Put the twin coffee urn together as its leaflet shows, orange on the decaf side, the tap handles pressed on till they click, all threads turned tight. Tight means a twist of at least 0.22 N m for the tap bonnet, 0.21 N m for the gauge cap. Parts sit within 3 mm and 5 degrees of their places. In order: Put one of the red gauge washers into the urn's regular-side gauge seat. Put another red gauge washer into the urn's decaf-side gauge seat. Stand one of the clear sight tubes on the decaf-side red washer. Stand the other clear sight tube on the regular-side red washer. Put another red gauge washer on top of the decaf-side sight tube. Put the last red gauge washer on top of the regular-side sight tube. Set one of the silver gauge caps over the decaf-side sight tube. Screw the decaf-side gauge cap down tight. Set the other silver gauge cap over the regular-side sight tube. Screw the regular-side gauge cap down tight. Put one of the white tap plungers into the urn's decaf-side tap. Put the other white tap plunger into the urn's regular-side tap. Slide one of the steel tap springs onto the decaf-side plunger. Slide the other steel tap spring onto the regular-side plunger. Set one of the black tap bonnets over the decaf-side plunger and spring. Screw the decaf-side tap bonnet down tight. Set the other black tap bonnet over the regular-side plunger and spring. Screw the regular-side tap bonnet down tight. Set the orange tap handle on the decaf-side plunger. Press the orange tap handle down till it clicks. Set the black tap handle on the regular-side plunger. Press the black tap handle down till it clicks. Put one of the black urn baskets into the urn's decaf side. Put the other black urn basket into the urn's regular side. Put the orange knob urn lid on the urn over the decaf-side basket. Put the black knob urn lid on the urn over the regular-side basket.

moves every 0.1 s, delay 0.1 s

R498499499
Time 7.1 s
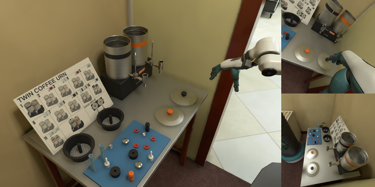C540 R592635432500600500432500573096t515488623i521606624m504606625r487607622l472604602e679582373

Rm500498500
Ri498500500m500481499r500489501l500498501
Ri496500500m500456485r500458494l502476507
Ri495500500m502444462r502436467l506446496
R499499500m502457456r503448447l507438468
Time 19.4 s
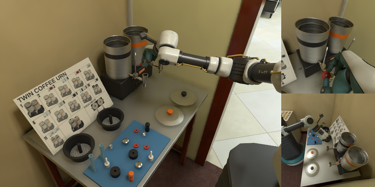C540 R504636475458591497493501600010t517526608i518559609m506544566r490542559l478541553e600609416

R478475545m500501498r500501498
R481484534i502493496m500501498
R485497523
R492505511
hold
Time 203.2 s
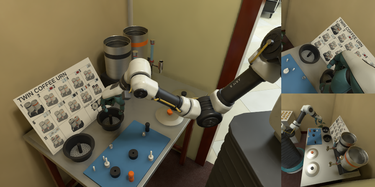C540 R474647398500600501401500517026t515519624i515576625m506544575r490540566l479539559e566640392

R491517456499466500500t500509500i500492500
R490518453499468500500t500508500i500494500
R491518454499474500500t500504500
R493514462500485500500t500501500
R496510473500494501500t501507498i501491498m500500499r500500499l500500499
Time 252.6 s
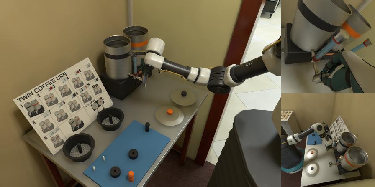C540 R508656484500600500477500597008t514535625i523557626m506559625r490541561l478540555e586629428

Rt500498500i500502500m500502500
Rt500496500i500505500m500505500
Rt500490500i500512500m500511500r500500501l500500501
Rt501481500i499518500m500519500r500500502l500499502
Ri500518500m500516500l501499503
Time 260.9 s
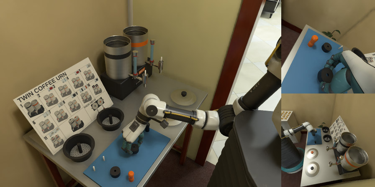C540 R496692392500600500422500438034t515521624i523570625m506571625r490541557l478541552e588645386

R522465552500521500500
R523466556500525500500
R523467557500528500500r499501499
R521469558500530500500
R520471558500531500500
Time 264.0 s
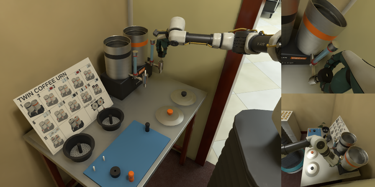C540 R533647519500600500463500593034t515521624i523570625m506571625r490542556l478542551e614600457

R500507499
R501509499
R501510498
R500509498
R500508499
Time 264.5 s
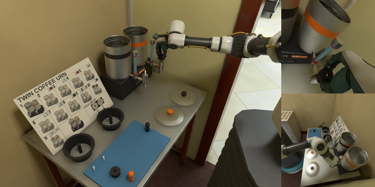C540 R533651519500600500463500593034t514521624i524570625m506571625r490543556l478542551e613603455

R500507499
R500507499
R501507498
R501506498500502500500
R501503499500509500500
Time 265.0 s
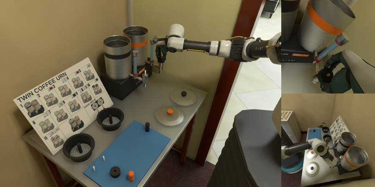C540 R532656519500600500464500593034t514521624i524570625m506571625r490543556l478542551e612607453

R500500499500517500500
R500500499500528500500
R500500499500536500500
R500500499500540499500
R500500499500541499500
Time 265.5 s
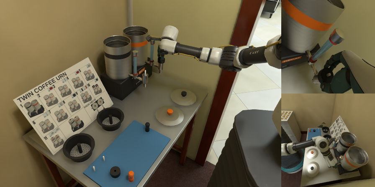C540 R532656519499600500503500600034t514521624i524569625m506571625r490543556l478542551e601614448

R500499498500539499500t503515497
R501499498500535500500
R501499498500526500500
R501499498501517499500
R501499498501509499500
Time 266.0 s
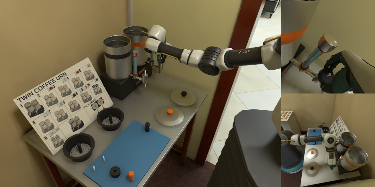C540 R533656519499600500555501583034t514521624i524569625m506571625r490543556l478542551e577613440

hold
R500499498
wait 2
Rt502508499i499497500m500496499
Rt500499500i500499500m500499500
Rt500498500i500502500m500502500
Rt500496500i500504500m500504500
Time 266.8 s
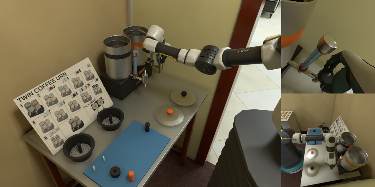C540 R532656519500600500560500580036t514520624i524571626m506572625r490543556l478542551e573611439

Rt501494500i500508500m500507500r500499502l500499501
Rt501495500i500507500m500507500r500498504l500499504
Rt501497500m501503500r500499503l500499503
Ri500501500r500499506l501499505
hold
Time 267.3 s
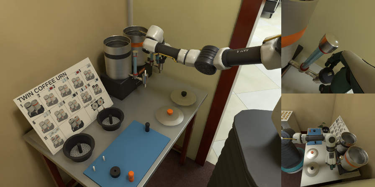C540 R532657519500600500560500580049t515515624i524579626m506579625r490541560l478540554e573611439

Rt500501500r500499505l500500503
Rr500500502l500500502
Rr500500502
R503498500501497503500
R505497501504492506500l501500501
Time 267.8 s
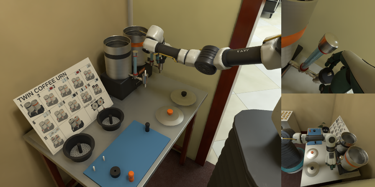C540 R532657519500600500560500580048t515515624i524578626m507579625r490541565l478540558e573611439

R506497501506487509500
R506496501507485511500
R501496505505487510500l500499501
R493497514
R491497523
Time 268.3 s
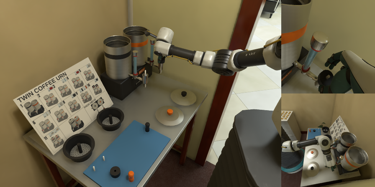C540 R533656521485599508542500591051t515512625i524578626m507579625r490541566l479539560e593617444

R498498528
R513499525t501508500
R527499516
R533498501t497508499
R531498484t494505499
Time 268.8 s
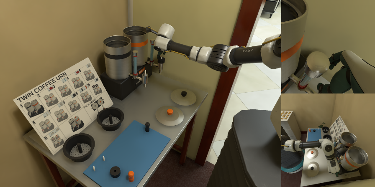C540 R535656532484598508542500591046t521518625i524578626m507579625r490541566l478539560e588612446

R517499472t492500499
R500499468t494496500
R485498474t496494501
R474499485t499492501
R471499499t502492501
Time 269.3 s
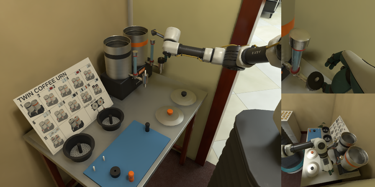C540 R539656521484598508542500591043t509520623i524578626m507579625r490541566l478539560e604614448

R473499512t507494501
R483500522500500500500t510499501
R497499528t509504501
R513499524t506507500
R527497515t502508500
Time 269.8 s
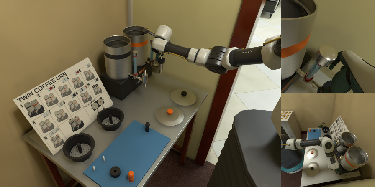C540 R531657529484599507542501591054t517509625i524578626m507579625r490541566l478539560e586614444

R532497500t499508500
R529497484t495506500
R516499471t493501500
R500499467t492496500
R485500472t493492500
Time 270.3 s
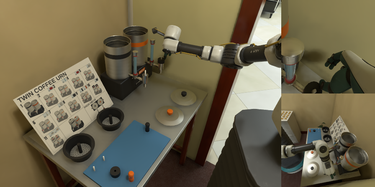C540 R542656526484598508542500591038t517525624i524578626m507579625r490541566l478539560e603613449

R474500483t497489501
R474500492t501489501
R482499497t507491501
R493499500t508496501
Rt505500500
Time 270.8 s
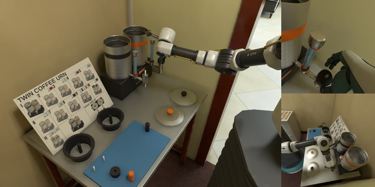C540 R533657520484598507542500591052t512512624i524578626m507579625r490541566l478539560e597617445

Rt502503500
Rt500504500
Rt500504500
R502497498t499504500
R502497498t499504500
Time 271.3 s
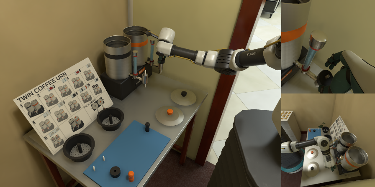C540 R534657521484598507542500591051t516513625i524578626m507579625r490541566l478539560e596617445

Rt499504500
Rt499505500
hold
Rt499505499
R501498500t499505499
R496498506t499505499
R491498512t499506499
R492498518
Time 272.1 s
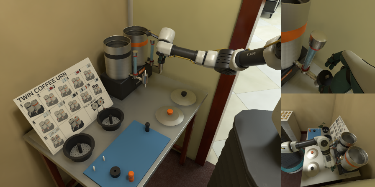C540 R533657521484598507542500591051t514513624i524578626m507579625r490541566l478539560e595617445

R497498521t501510500
R507498522t501511499
R516498518
R524498511t497509499
R527498502
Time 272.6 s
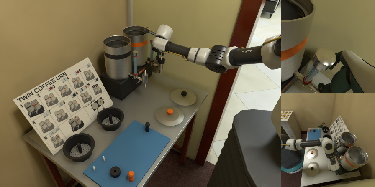C540 R532657530484598507542500591045t519518624i524578626m507579625r490541566l478539560e587613445

R524498491t494500500
R518497483t498495501
R509498477t500493501
R501499476t501494501
R492499479t502495500
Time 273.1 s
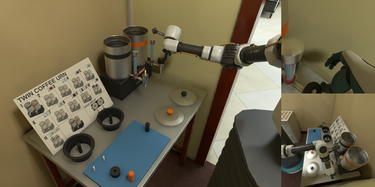C540 R542657527484598508542500591044t514520624i524578626m507579625r490541566l478539560e604613449

R485499483t502494500
R480498490
R477498497t504495501
R478498505t506497501
R481499511t507501501
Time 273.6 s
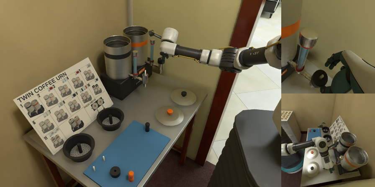C540 R536657521484598507542500591052t511512624i524578626m507579625r490541566l478539560e599616446

R488499517
R496499520t504506500
R507498520t501505500
R515497516t500506499
R522497509t498505499
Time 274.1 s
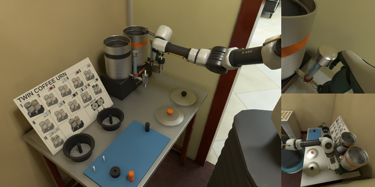C540 R531657529484599507542501591051t519512625i524578626m507579625r490541566l478539560e586613444

R526498502t496505499
R525498491t493503500
R520499482t492499500
R511500476t492497500
R501500474t493494500
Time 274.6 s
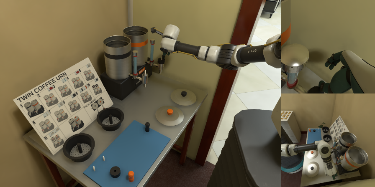C540 R540657531484598508542500591042t519521624i524578626m507579625r490541566l478539560e600613449

R491498478t496493501
R485498483t499494501
R481498491t501495501
R480499497t503497500
R481499505t504499500
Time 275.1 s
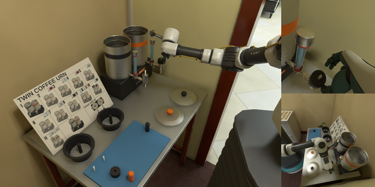C540 R538657521484598507542500591050t510514624i524578626m507579625r490541566l478539560e602616447

R483498511t506501500
R489498517t507503500
R496498520t507506500
R507498520t504508500
R516498517t502509500
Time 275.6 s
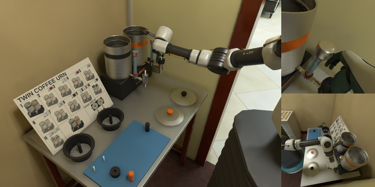C540 R530657526484598507542501591055t516509624i524578626m507579625r490541566l478539560e587614443

R523498510t499507500
R527498503t496507500
R525498491t493504500
R520499482t493500500
R511499476t494497500
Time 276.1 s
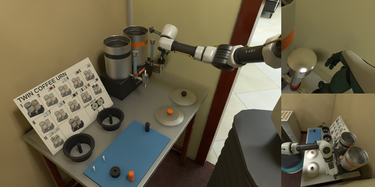C540 R539657531484598508542500591042t519521624i524578626m507579625r490541566l478539560e596613448

R501498475t496495500
R492498478t498494500
R485498482t500494500
R480499489t501495501
R478498494t503495501
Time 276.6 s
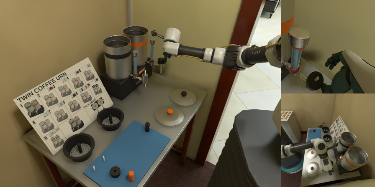C540 R540657521484598507542500591045t510518624i524578626m507579625r490541566l478539560e604615448

R485498497t505497501
Rt505500500
R500499499t502502500
hold
hold
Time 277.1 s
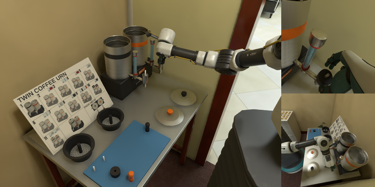C540 R534657520484598507542500591050t515513625i524578626m507579625r490541566l478539560e597617445

R500498498499486497500t500502500
R499498498499472494500t500503500
R499498498499461492500t500502500
R498499497499458491500t500501500
R498498496500458491500
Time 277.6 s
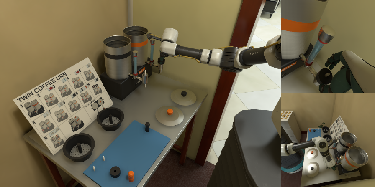C540 R533658520490599502513500599048t515516625i524578626m507579625r490541566l478539560e604615448

R498498496501463493500
R498498496501477496500
R499498498501490498500
hold
R500498499
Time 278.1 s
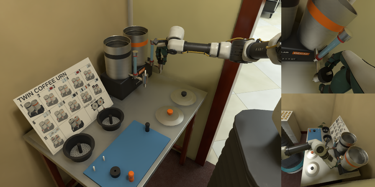C540 R533658518500600500464500593048t515516625i524578626m507579625r490541566l478539560e612608453

hold
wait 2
R500499499
R500500499
hold
hold
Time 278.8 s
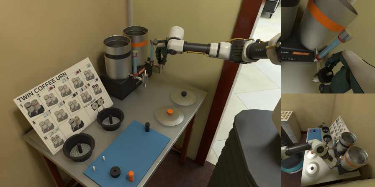C540 R533658519500600500464500593048t515516625i524578626m507579625r490541566l478539560e612609452

hold
Rt500505500i499494500m500495500
hold
Rt500505500i500494500m500495500
Rt500505500i500494500m500495500
Rt500505500i500499500m500495500
Rt500501499i500498499m499500500
Rt501513497i499492498m499495498r500500499l501501498
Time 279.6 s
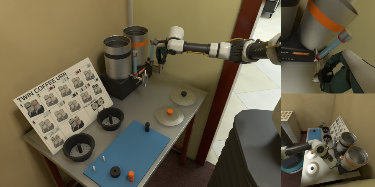C540 R533658519500600500464500593037t515521625i524573626m506573626r490541566l478539560e612609452

Rt502524493i499486497m499490496r500500497
Rl501500497
Ri498486497m500490497r500500497l501500497
R500497498500506500500r500500497
R500497499500516500500l501500498
R500498499500527500500t503524493m500489496r500500497l500500498
R501498499500535500500t504527492i498485496m500488496l500500498
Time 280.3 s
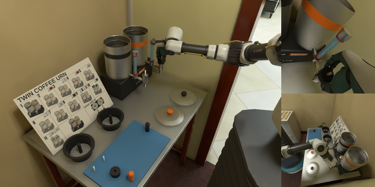C540 R533658519500600500476500597033t514523624i524571626m506571625r490540561l479539555e609611451

R501498499500539500500t505531490i498483495m500486495r500501497l500500498
R501498499500539500500t507532489r500501497l500501498
R501498498500538499500l500501498
R501497498500534499500t511532489r500501498
R501497498500528499500
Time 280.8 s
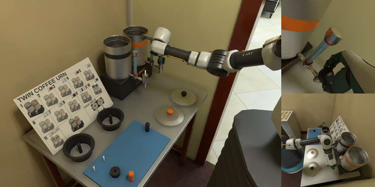C540 R532658519499600500537500593032t508523624i525569625m507572625r490541557l479540552e587617442

R502497498500521500500t514532489m498484495r500501499l500501499
R503497497500513500500t516532489r499501499
R503497497
R503497497500503500500t519532489m499483494
hold
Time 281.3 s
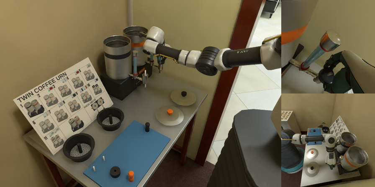C540 R532658519500600500558500581032t507524623i526569625m507572625r490542556l478541551e575612439

Rt520532488i496484495r500501500
Rt514525493i497488497m498487496
Rt502509498i499496499m499495499r500500499
Rt492498500i500501500m500501500r500499500
Rt491496500i500503500m501503500
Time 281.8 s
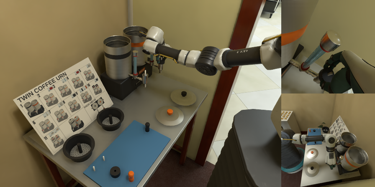C540 R532658519500600500559500581033t516524624i526569625m507573625r490543556l478541551e574612439

R503498497t493495500i500505500m500504500
Rt498489500i499510500m500510500r500498503l500500503
Rt504492500i499510500m499507500r500499506l500499503
Rt505495500i498505500m499502500r500499505l501498506
Rt505500500l500499503
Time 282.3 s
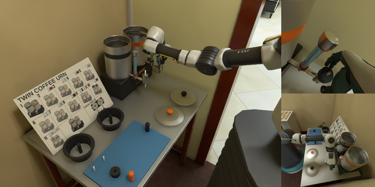C540 R533658518500600500560500580054t511513624i525581625m507582625r490540560l478541554e574612438

Rr500500502
Rr500500502l500500502
Rr500500502
Rr500500502
Rr500500502l501500502
Rr500500502
hold
R502496499
R502488499
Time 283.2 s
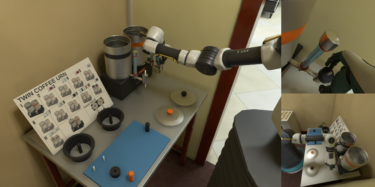C540 R532658519500600500560500580052t515513624i524580625m506580625r490540566l479540559e574612438

R501478497
R500470491500499500500
R500467483500498500500
R500474473500492500500
R499483464500486500500
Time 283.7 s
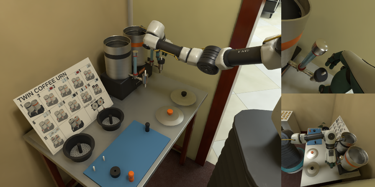C540 R532649516500600500559500581052t515513624i524580625m506580625r490540566l479540559e577612440

R499491456499482500500
R496494450499476500500
R493498444499470500500
R489503442499465499500
R486507446499464500500
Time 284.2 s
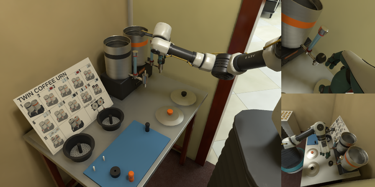C540 R530644495500600501529499596052t515514624i524580625m506580625r490540566l479540559e595621441

R483510450499464500500
R482511454499465500500
R481512456500465500500
R481512458500464500500
R480513459499464500500
